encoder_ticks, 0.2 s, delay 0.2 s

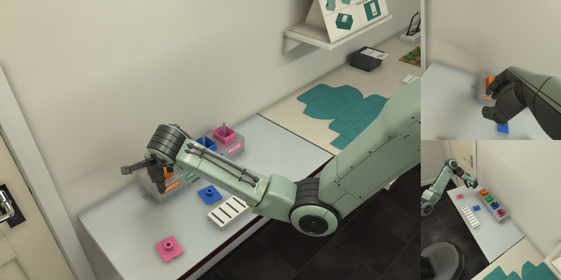R joints -28 20 95 -30 -90 48, 643 193 148, 1 0 -100, 89 -46 1, 30, tips 20 32 148, 30 80 150, 8 81 150, -13 48 80. Torso joints 775. Base. Camera 34 570 843, 57 -54 -62, -71 -70 -4
1733,2274,3123,1710,1020,2597,30,20,32,148,30,80,150,8,81,150,-13,48,80,775,0,0,2048

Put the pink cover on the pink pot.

1629,2174,3150,1702,1067,2658,30,20,32,148,30,80,150,8,81,150,-13,48,80,775,0,0,2048
